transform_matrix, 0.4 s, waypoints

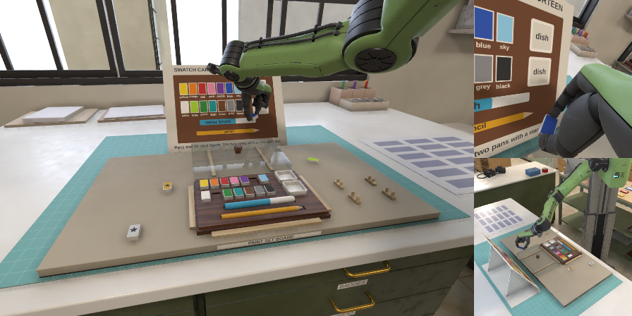R 380 -703 140, 8 -27 -96, -34 -91 23, 13, tips 15 28 124, 15 68 125, 6 44 63, -10 43 56. Camera 213 -7 337, 27 -86 -44, -95 -31 1
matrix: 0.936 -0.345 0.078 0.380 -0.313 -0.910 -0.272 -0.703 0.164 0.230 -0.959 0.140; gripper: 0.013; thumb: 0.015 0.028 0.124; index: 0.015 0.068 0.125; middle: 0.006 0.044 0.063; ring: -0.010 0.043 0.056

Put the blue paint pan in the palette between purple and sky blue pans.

matrix: 0.963 0.064 0.263 0.348 0.110 -0.980 -0.166 -0.582 0.247 0.189 -0.950 0.095; gripper: 0.000; thumb: 0.016 0.039 0.121; index: 0.017 0.057 0.122; ring: -0.010 0.042 0.056
